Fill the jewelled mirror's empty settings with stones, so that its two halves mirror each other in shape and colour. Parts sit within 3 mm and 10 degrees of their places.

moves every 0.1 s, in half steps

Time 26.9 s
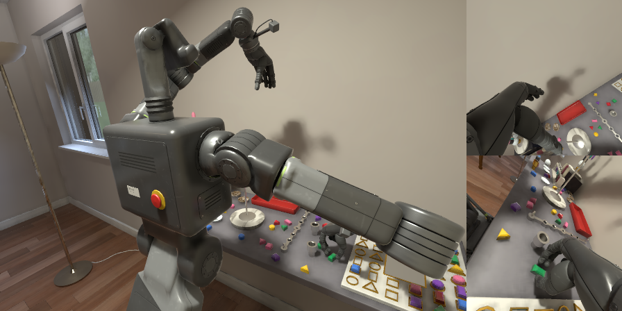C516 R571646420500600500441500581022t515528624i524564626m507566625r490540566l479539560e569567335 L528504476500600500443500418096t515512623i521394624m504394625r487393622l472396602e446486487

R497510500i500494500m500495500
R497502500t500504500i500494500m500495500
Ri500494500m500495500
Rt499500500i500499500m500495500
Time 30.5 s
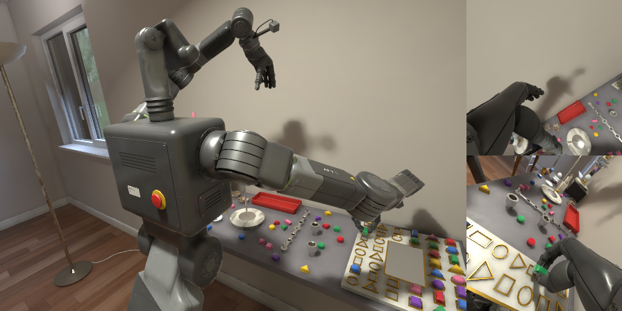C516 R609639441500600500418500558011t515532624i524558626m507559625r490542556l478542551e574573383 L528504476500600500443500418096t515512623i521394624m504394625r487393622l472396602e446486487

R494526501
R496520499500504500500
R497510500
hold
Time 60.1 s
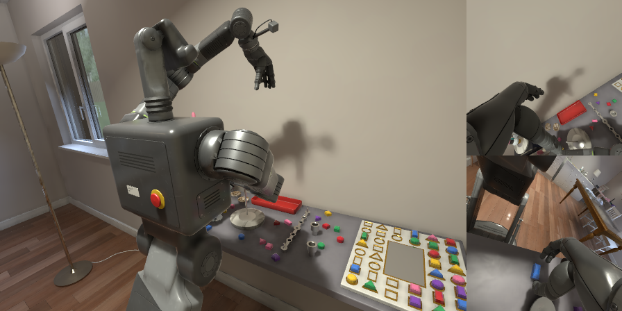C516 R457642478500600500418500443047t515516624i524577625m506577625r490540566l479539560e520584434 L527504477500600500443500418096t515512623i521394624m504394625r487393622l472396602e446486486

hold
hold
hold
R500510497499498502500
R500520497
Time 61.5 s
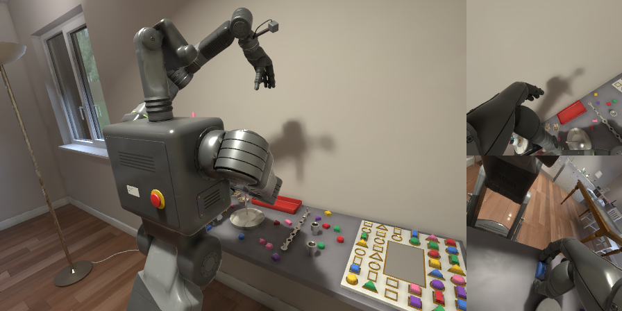C516 R457647478500600500419500442038t515520624i524573625m506573625r490540566l479539560e518586434 L527504477500600500443500418096t515512623i521394624m504394625r487393622l472396602e446486486

Rt500504500i500495500m500495500
Rt500504500i500495500m500495500
Rt500504500i500494500m500495500
Rt499500500i500494500m500499500
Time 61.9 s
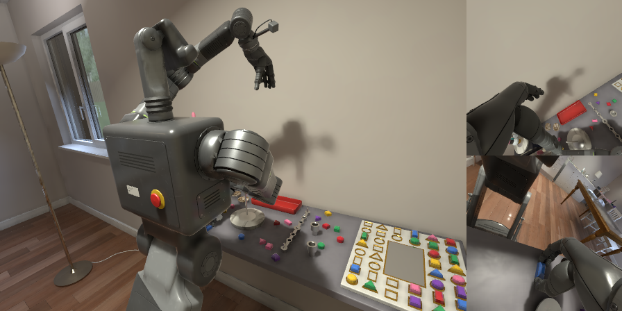C516 R457647478500600500419500442029t515523625i524567626m506568626r490540566l479539560e518586434 L527504477500600500443500418096t515512623i521394624m504394625r487393622l472396602e446486486

Rt500501500i499499500m500499500
Rt500508499i499498499m500497499r500500499l500500499
Rt501514497i499496498m500494498r500500497l500500497
R500494497t501512497m500495498l501500497
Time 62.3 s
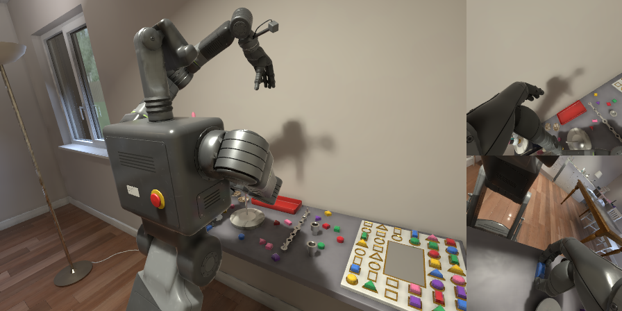C516 R457647478500600500419500442027t515524625i524567625m506567626r490540565l479539559e518586434 L527504477500600500443500418096t515512623i521394624m504394625r487393622l472396602e446486486

R502478494500504500500t501511497i499493498m500494498r500500497e522486504
R505458484500508500500i499491498r500500497l501501497e545478504
R517452458500518500500e577488480
R530454430500530500500t502511498r500500497l500500498
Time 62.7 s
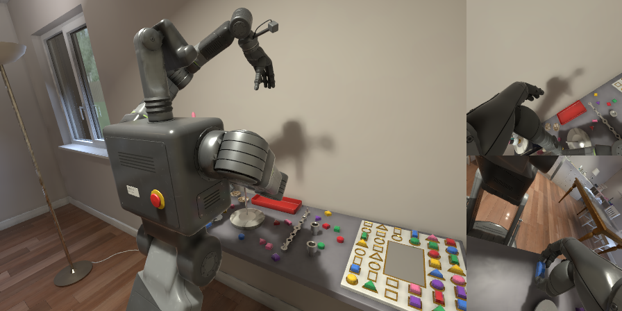C516 R457643476500600500417500445025t515525624i524567625m506564625r490540561l479539556e526583433 L527504477500600500443500418096t515512623i521394624m504394625r487393622l472396602e446486486

R556464419500538500500t502512498r500501497l500500498
R575472426500542500500t502514497i498491498l500500498
R592480441499542502500i498490498m500496499r500501498l500501498
R598484456499542502500t503514497e589506402
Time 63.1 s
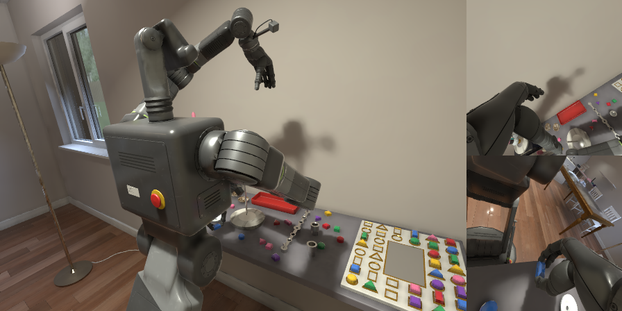C516 R471636461500600501404501471024t515526624i525567626m506564625r490541558l479540553e548585417 L527504476500600500443500418096t515512623i521394624m504394625r487393622l472396602e446486486

R604488468498542499500i498489497r499501498l500501499
R604490478498542499500l500501499
R608492483498542499500
R608492486500542500500t502514496m500498499r500502499l500501499
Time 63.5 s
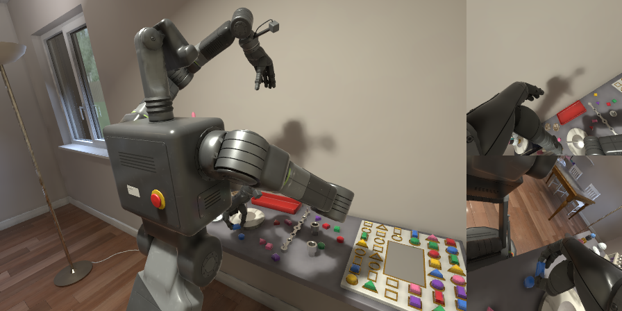C516 R490634456500600500400500496024t515526624i525567626m506563625r490541556l478541552e562584398 L528504477500600500443500418096t515512623i521394624m504394625r487393622l472396602e446486486

R606494489500542500500t502510498i498491498m501500500
R606494492500542500500
R605496496500542500500m500499500
R605496496500540500500
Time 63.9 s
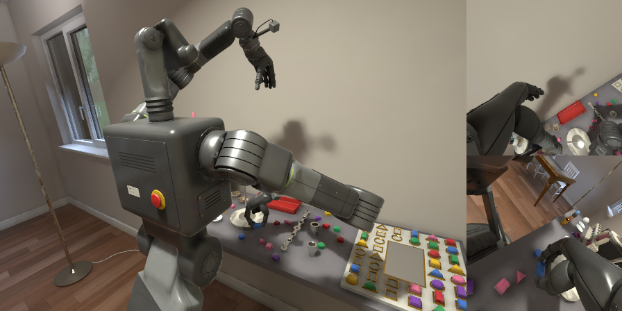C516 R513633454500600500404500528025t515526624i524567626m506564625r490543556l478542551e570580382 L528504476500600500443500418096t515512623i521394624m504394625r487393622l472396602e446486486

R604496498498542499500
R604494498498542499500
R601496498498542499500
R601496498501542498500e514470451
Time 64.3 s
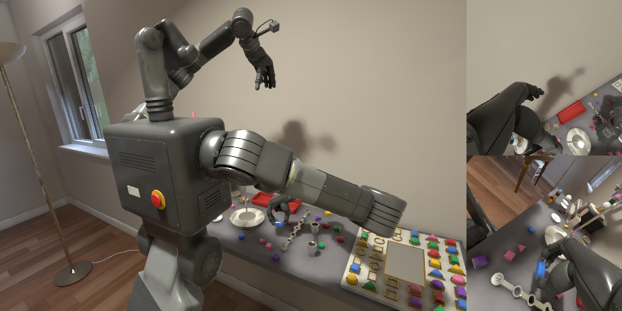C516 R534633454500600499416500554024t515526624i524567626m506564625r490543556l478542551e574575370 L528504476500600500443500418096t515512623i521394624m504394625r487393622l472396602e446486486

R601496498501542498500
R603496500501542498500
R603496500500542500500
R603496500500542500500
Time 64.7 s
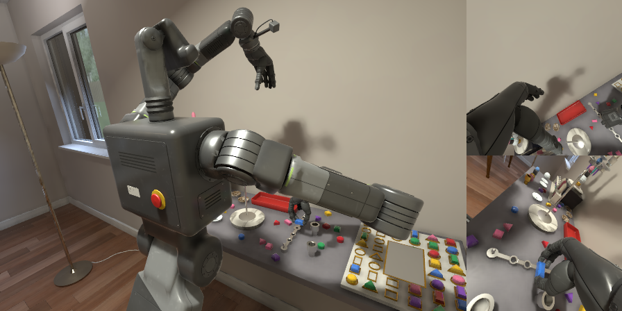C516 R555632454500600500434500575024t515526624i524567626m506564625r490543556l478542551e576570362 L528504476500600500443500418096t515512623i521394624m504394625r487393622l472396602e446486486

R601496498500542500500
R598498499500542500500
R600498500500542497500
R598496499500542497500
